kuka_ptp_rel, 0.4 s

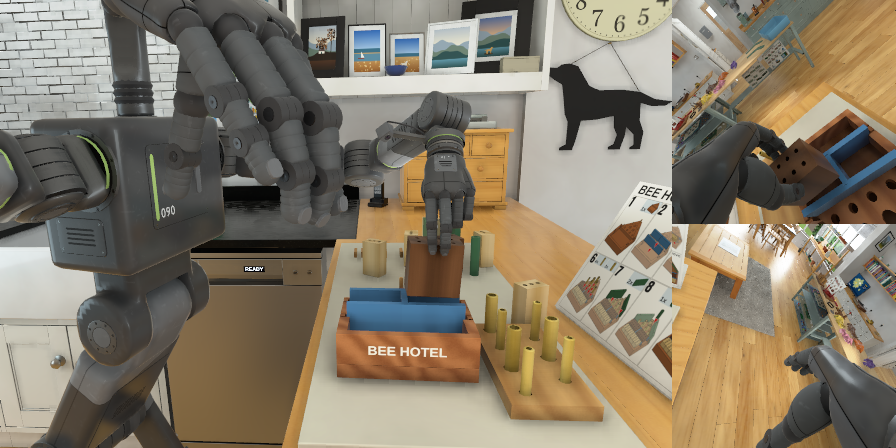R joints 118 71 -82 95 -100 94 -146, 457 -438 365, 0 0 -100, 97 -24 0, 96, tips 15 -12 123, 21 106 124, 4 106 125, -13 107 122, -28 104 102. L joints 81 28 -62 81 96 -79 -29, 512 52 208, 0 0 -100, -17 99 0, 42, tips 20 -22 126, 21 -79 126, 3 -78 128, -10 -40 66, -22 -39 60. Torso joints 374. Base. Camera 595 -672 404, -32 92 -23, 95 32 -2

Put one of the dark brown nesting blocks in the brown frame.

L: PTP_REL {A1 -0.47, A2 0.48, A3 0.21, A4 0.88, A5 -0.48, A6 0.31, A7 -3.41}
L: GRIP(26.9)
